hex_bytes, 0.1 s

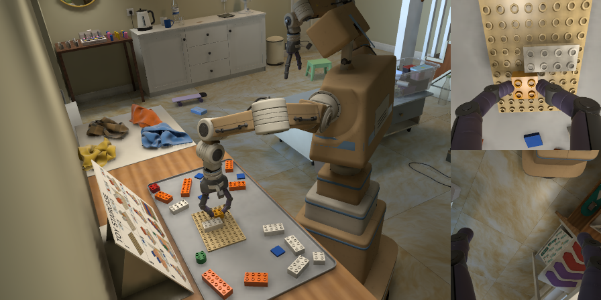R 278 542 1652, 0 100 0, -57 0 -82, 126, tips 0 -74 146, 0 74 147. L -90 772 937, 0 100 0, -94 0 -35, 25, tips 0 20 145, 0 -21 146. Base. Camera 814, -4 50 87, 100 8 0

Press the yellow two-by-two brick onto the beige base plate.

800800800800800800000800800800800800800800800800800800800EBB800800800800800800800800800
